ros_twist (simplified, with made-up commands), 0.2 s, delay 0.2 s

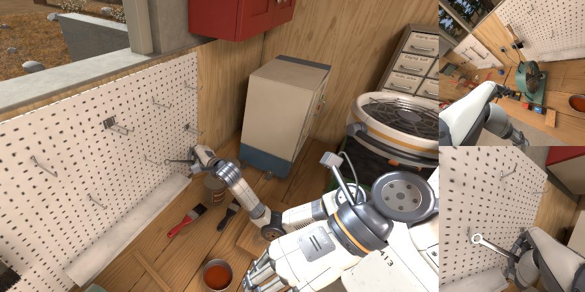R 475 -528 1223, 47 -45 -75, -5 -87 50, 2, tips 17 33 107, 19 56 108, 6 44 64, -10 42 57, -22 41 52. L 384 -15 1407, 0 0 -100, -100 0 0, 96, tips 15 12 123, 21 -106 124, 4 -106 125, -13 -107 122, -28 -104 102. Camera 546 123 1809, -22 -76 -61, -97 23 5

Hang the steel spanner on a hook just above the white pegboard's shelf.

right_twist: {linear: {x: 0.000, y: 0.000, z: 0.000}, angular: {x: 0.00, y: 0.00, z: 0.00}}
right_gripper: {position: 0.000}
right_thumb: {thumb_x: 0.000, thumb_y: 0.000, thumb_z: 0.000}
right_index: {index_x: 0.000, index_y: 0.000, index_z: 0.000}
right_middle: {middle_x: 0.000, middle_y: 0.000, middle_z: 0.000}
right_ring: {ring_x: 0.000, ring_y: 0.000, ring_z: 0.000}
right_little: {little_x: 0.000, little_y: 0.000, little_z: 0.000}
left_twist: {linear: {x: 0.000, y: 0.000, z: 0.000}, angular: {x: 0.00, y: 0.00, z: 0.00}}
left_gripper: {position: 0.096}
left_thumb: {thumb_x: 0.000, thumb_y: 0.000, thumb_z: 0.000}
left_index: {index_x: 0.000, index_y: 0.000, index_z: 0.000}
left_middle: {middle_x: 0.000, middle_y: 0.000, middle_z: 0.000}
left_ring: {ring_x: 0.000, ring_y: 0.000, ring_z: 0.000}
left_little: {little_x: 0.000, little_y: 0.000, little_z: 0.000}
